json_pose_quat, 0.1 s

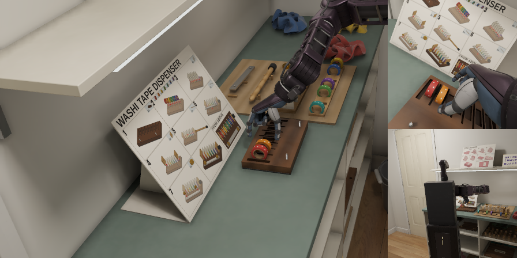R 534 -89 68, 9 30 -95, 96 -27 1, 42, tips 13 2 105, 13 76 106, 5 37 56, -8 34 50, -18 34 44. Base. Camera 488 992 785, 18 -83 -53, -98 -12 -14
{"arm": {"position": [0.534, -0.089, 0.068], "rotation": [0.092, -0.786, -0.597, -0.128], "gripper": 0.042, "thumb": [0.013, 0.002, 0.105], "index": [0.013, 0.076, 0.106], "middle": [0.005, 0.037, 0.056], "ring": [-0.008, 0.034, 0.050], "little": [-0.018, 0.034, 0.044]}, "base": [0.000, 0.000, 0.000]}

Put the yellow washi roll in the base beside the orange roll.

{"arm": {"position": [0.514, -0.126, 0.087], "rotation": [0.093, -0.786, -0.597, -0.127], "gripper": 0.044, "thumb": [0.013, 0.001, 0.104], "index": [0.013, 0.077, 0.105], "middle": [0.005, 0.037, 0.061], "ring": [-0.008, 0.033, 0.055], "little": [-0.018, 0.034, 0.048]}}
